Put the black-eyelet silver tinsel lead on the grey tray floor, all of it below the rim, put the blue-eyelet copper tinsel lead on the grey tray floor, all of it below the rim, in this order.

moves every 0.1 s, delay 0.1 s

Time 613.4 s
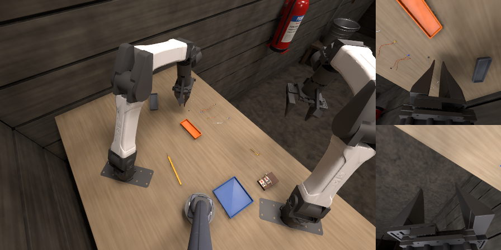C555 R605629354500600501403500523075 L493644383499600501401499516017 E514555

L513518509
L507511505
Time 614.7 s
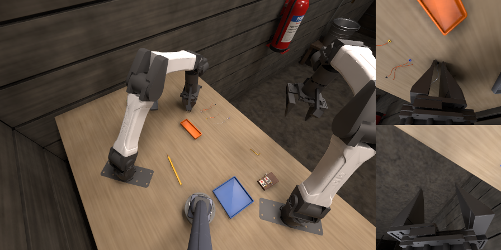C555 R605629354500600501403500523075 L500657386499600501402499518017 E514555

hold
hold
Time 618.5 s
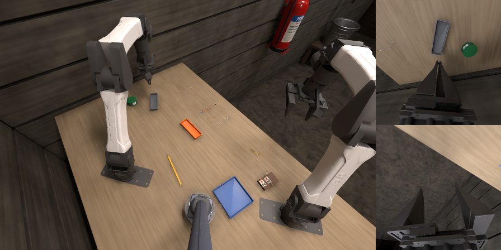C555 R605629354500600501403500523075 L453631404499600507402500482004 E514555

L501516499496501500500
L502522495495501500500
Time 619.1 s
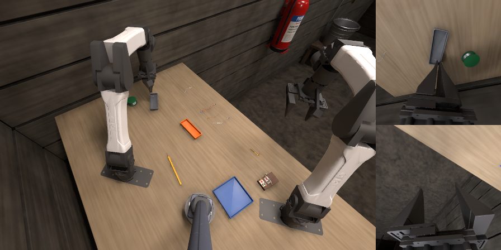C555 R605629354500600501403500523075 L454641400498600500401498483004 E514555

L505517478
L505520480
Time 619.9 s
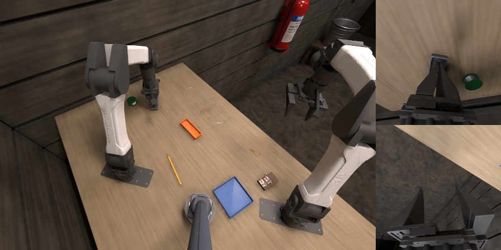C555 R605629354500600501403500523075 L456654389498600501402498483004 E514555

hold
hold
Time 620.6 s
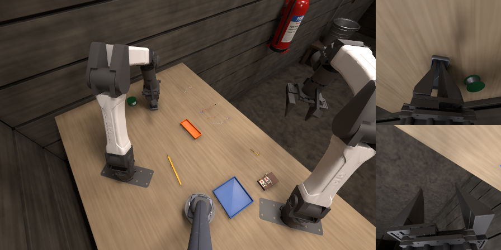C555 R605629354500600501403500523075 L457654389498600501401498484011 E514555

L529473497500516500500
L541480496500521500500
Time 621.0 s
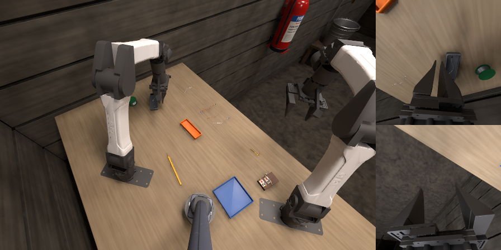C555 R605629355500600501403500523075 L469646389499600502400498504011 E514555

L552499492499523500503
L552501490500523500500
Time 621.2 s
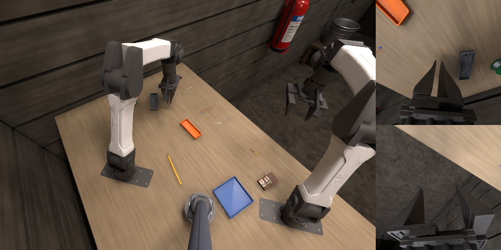C555 R605629354500600501403500523075 L478646388499600501402499519011 E514555

L553502490500523500500
L553502492499523501500
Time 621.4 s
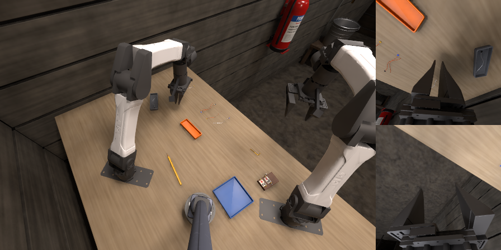C555 R605629354500600501403500523075 L488646386499600502406499533014 E514555

L552502493499522501500
L548508494499518501500
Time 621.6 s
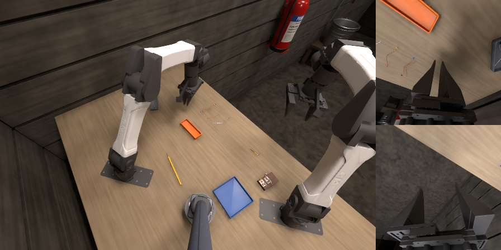C555 R605629354500600501403500523075 L498646386499600502411498547014 E514555

L541514496499514500500
L530517497
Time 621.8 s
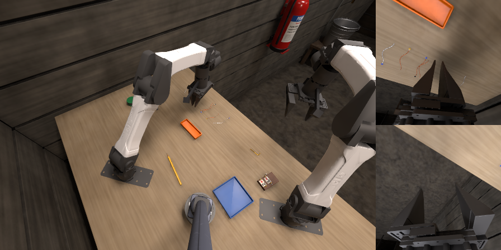C555 R605629354500600501403500523075 L507648385499600502417498556014 E514555

L519515498
L510510498500501501500
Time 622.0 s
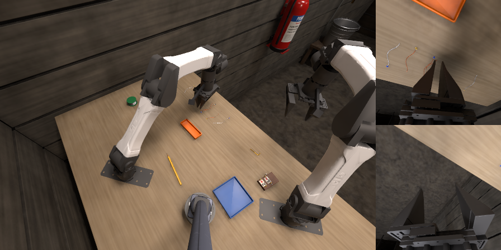C555 R605629354500600501403500523075 L513651385500600502420499560014 E514555

hold
hold
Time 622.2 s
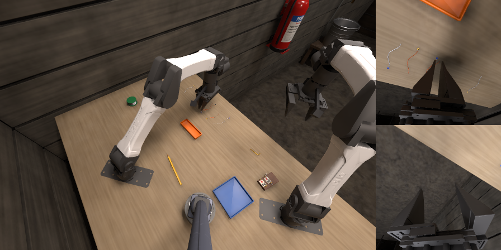C555 R605629354500600501403500523075 L514652384499600502420498560014 E514555

L500501500500500500500
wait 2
L500506500
L500510499500501500500
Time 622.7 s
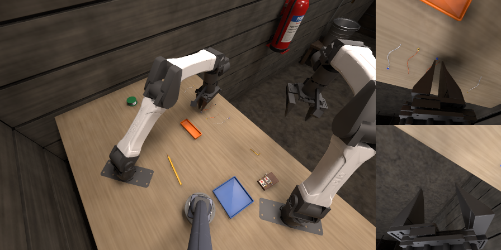C555 R605629354500600501403500523075 L514652384499600502420498560014 E514555

L500512499
L500511499500501499500
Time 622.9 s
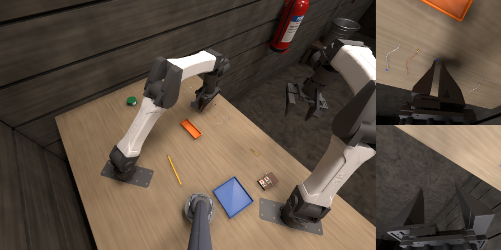C555 R605629354500600501403500523075 L514654384499600501420498560014 E514555

L501510500
L501508500
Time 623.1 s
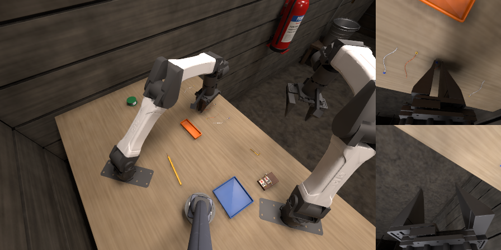C555 R605629354500600501403500523075 L514656384499600501420498561014 E514555

L501506500500501500492
hold
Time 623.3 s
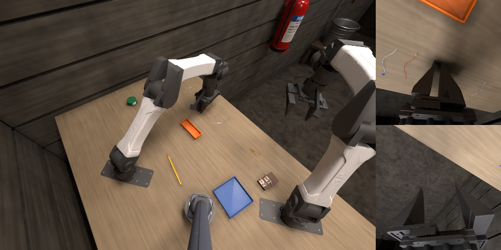C555 R605629355500600501403500523075 L514657384499600501420499561014 E514555

hold
hold
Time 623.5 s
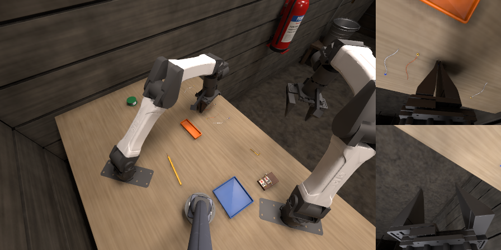C555 R605629355500600501403500523075 L514657383500600501421499561004 E514555

hold
L500505502501500500497
hold
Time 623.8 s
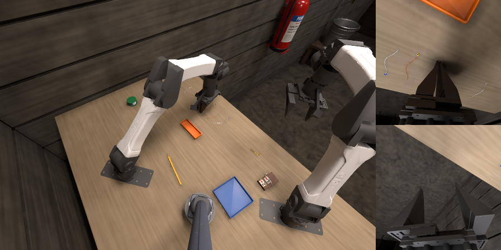C555 R605629354500600501403500523075 L514657383500600501421499561004 E514555

hold
L497500500500501501508
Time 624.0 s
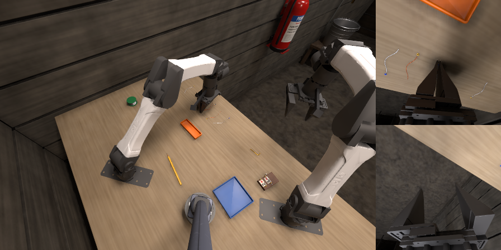C555 R605629355500600501403500523075 L514657383500600501421500561003 E514555

L493496499
L487495493
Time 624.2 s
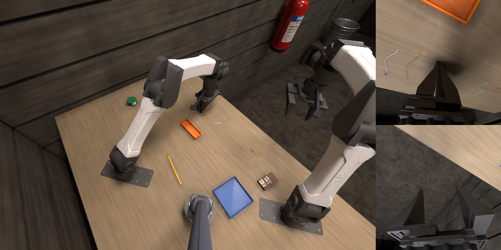C555 R605629354500600501403500523075 L514657383500600501421500561004 E514555

L481494490
L477494490501500500500
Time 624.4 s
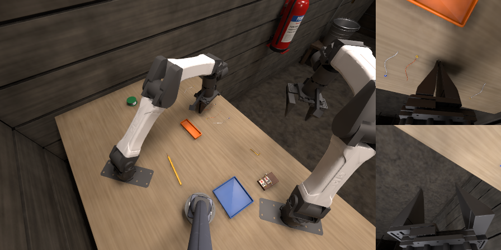C555 R605629354500600501403500523075 L512657382500600500421499561004 E514555

L474494493
L472492497
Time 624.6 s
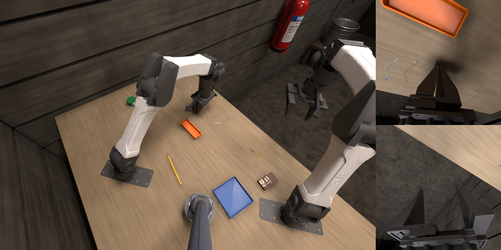C555 R605629354500600501403500523075 L508656380500600500421499561004 E514555

L471490501501500500500
L472482506501495500500
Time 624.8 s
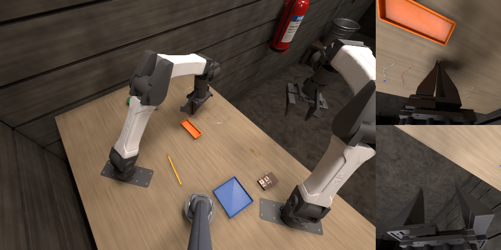C555 R605629354500600501403500523075 L503654379500600501421499561004 E514555

L474474509502490500500
L476466511502485500500
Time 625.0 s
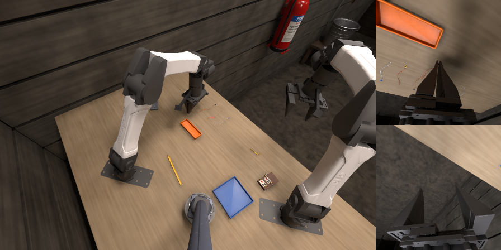C555 R605629354500600501403500523075 L498652379500600501419499559004 E514555

L478460511502482499500
L475459513502480499500
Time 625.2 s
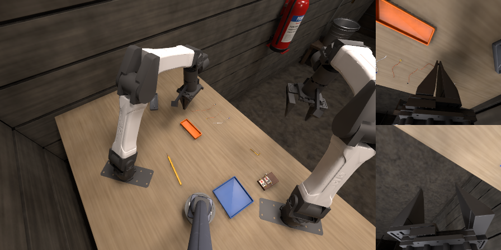C555 R605629354500600501403500523075 L493646381500600502414499552004 E514555

L469463516502479499500
L462475521502478499500
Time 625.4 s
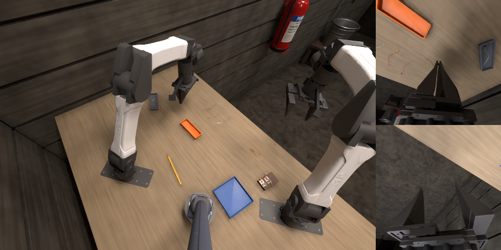C555 R605629354500600501403500523075 L489638383500600503409499541004 E514555

L457487525501478499500
L455494528501478499500
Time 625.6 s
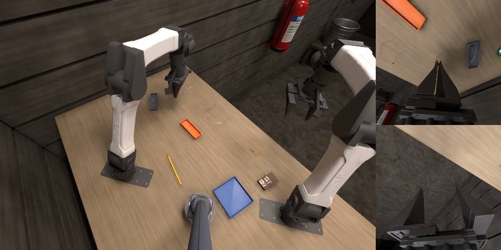C555 R605629354500600501403500523075 L482633387501600505404499527004 E514555

L455497528501478499500
L456500527501479499500
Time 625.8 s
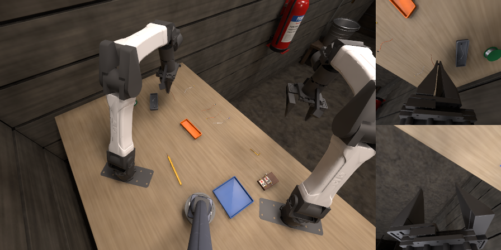C555 R605629354500600501403500523075 L474632393501600506401500513004 E514555

L459501525501480499500
L466501520501484499500
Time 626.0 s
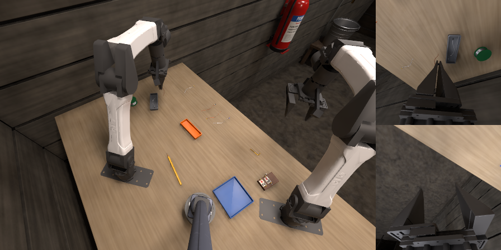C555 R605629354500600501403500523075 L465631398501600507400501500004 E514555

L477500514500488499500
L488500507
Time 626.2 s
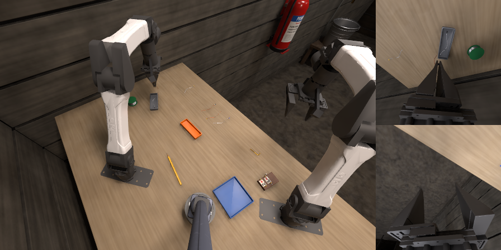C555 R605629354500600501403500523075 L458631402500600508401501488004 E514555

L495500502
L499500500500499500500
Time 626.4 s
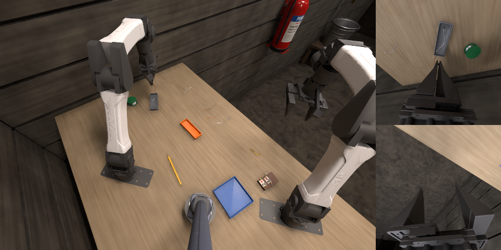C555 R605629354500600501403500523075 L455631404500600508401501484004 E514555

hold
hold
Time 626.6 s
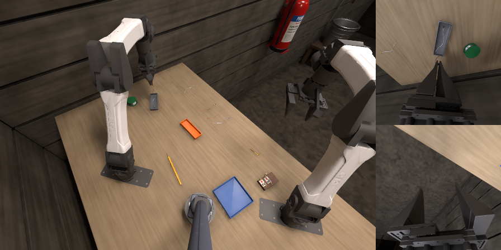C555 R605629354500600501403500523075 L455631404500600508401501483004 E514555

hold
hold
